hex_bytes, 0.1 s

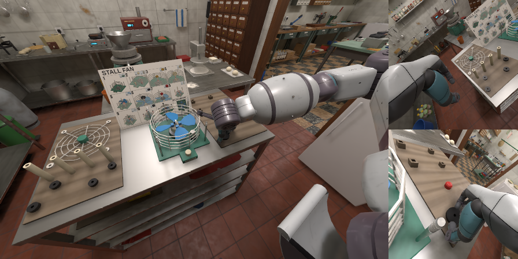R 152 487 442, 1 100 0, 58 0 81, 27, tips 24 25 134, 24 92 136, 9 54 93. L -620 212 68, 0 100 1, 19 1 -98, 18, tips 21 -31 153, 23 -84 155, 9 -54 93. Base. Head -33 45. Camera 496, 0 70 71, 100 0 0

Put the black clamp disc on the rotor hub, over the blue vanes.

800800800800800800C948018158098067DA7FD8007F97DE800800800800800800D97800800800800800800800800800800800800800800
